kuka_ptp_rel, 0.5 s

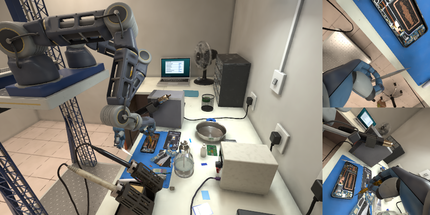R joints -16 81 -35 112 -59 -83 13, 626 -107 114, 10 18 -98, 48 85 21, 0, tips 20 36 102, 20 49 106, 4 41 103, -9 32 50. L joints 32 110 41 117 19 -32 46, 468 -118 24, 15 -94 -31, 10 -30 95, 0, tips 15 -31 90, 16 -42 92, 6 -37 58, -8 -35 50. Torso joints 721. Camera 813 -630 516, -21 87 -45, 98 20 -6

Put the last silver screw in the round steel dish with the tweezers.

R: PTP_REL {A1 0.47, A2 -2.17, A3 3.23, A4 4.99, A5 9.27, A6 2.99, A7 1.63}
